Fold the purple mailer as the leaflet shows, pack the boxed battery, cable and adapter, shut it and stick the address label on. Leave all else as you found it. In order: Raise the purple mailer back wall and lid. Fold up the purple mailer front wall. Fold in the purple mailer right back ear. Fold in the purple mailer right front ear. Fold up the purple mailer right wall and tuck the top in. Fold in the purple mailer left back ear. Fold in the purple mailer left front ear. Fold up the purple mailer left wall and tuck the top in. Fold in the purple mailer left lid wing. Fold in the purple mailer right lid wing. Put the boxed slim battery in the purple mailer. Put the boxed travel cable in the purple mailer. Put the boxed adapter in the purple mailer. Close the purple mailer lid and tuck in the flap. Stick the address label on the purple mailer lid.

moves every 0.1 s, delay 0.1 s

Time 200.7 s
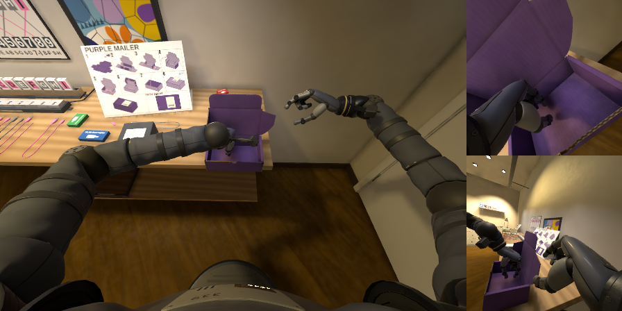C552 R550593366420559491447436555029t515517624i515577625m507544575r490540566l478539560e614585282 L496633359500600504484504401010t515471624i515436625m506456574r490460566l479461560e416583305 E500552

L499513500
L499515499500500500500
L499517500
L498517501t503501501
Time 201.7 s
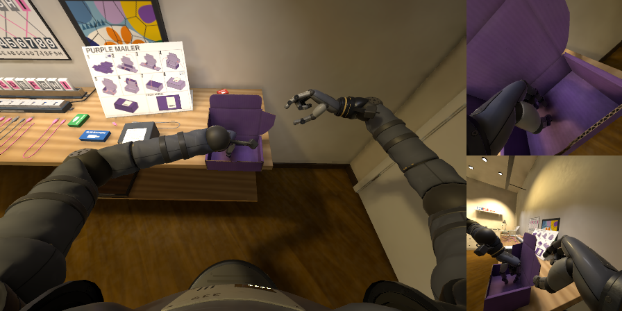C551 R550592367419558491447436556029t515517624i515577625m507544575r490540566l478539560e614585284 L497635360501600505483505402009t513470623i515436625m506456574r490460566l479461560e416584306 E500552

hold
Lt506501501
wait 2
Re497504501
Re493511501 Lt506502501
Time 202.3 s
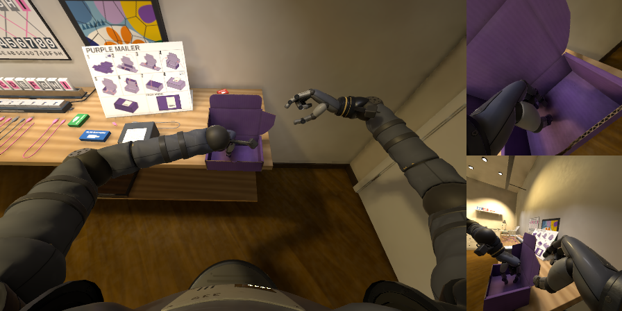C551 R550592367419558491447436556029t515517624i515577625m507544575r490540566l478539560e614585284 L497635360501600504483505402009t514470624i515436625m506456574r490460566l479461560e416584306 E500552

Re490515501
Re489515501
Re487515502 Lt507502501
Re486515502
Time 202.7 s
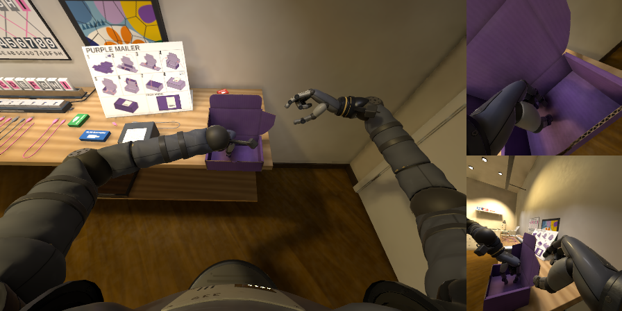C551 R550592367419558491447436556029t515517624i515577625m507544575r490540566l478539560e610590284 L497635360501600504483505402010t514471624i515436625m506456574r490460566l479461560e416584306 E500552

Re489512502
hold
hold
hold
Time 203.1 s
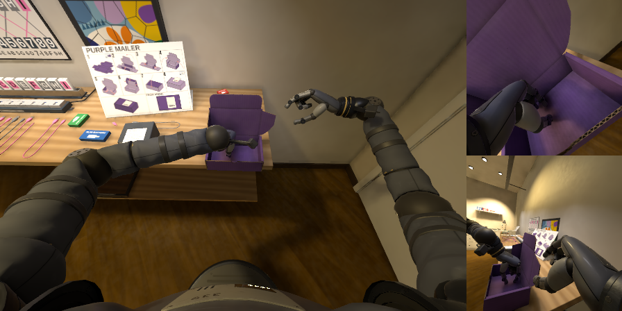C551 R550592367419558491447436556029t515517624i515577625m507544575r490540566l478539560e606595284 L497635360501600504483505402010t515471624i515436625m506456574r490460566l479461560e416584306 E500552

R493501507
R484500510500500501500
R473499514500501502500
R466498516
